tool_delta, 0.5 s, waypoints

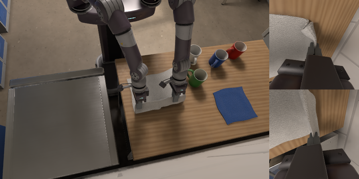R 87 883 280, 8 91 -41, 19 -42 -89, 3. L 280 883 325, 9 90 -42, 18 -43 -89, 6. Camera 987, 7 92 39, 100 -7 0

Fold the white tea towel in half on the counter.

R500506557499500500502 L500507556498500499497
